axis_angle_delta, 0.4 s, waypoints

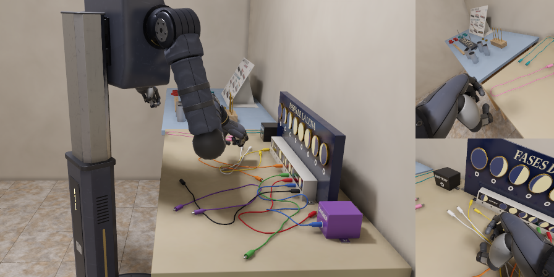R 425 -81 58, 18 29 -94, 85 -52 0, 10, tips 18 29 107, 17 65 108, 6 43 74, -10 40 66, -22 39 59. L 335 331 139, 22 -26 -94, -77 -64 0, 9, tips 17 -30 106, 18 -65 108, 6 -43 74, -10 -40 66, -21 -39 60. Base. Camera -594 -1222 558, 59 75 -30, 79 -61 2

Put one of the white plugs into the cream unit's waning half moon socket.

right position: 0.0 -0.1 0.0; gripper: 1.0; thumb: 0.0 0.0 0.0; index: 0.0 0.0 0.0; middle: 0.0 0.0 0.0; ring: 0.0 0.0 0.0; little: 0.0 0.0 0.0
left position: 0.0 0.0 0.0; thumb: 0.0 0.0 0.0; index: 0.0 0.0 0.0; middle: 0.0 -0.1 0.0; ring: 0.0 0.0 0.0; little: 0.0 0.0 0.0
base: 0.0 0.0 6.9
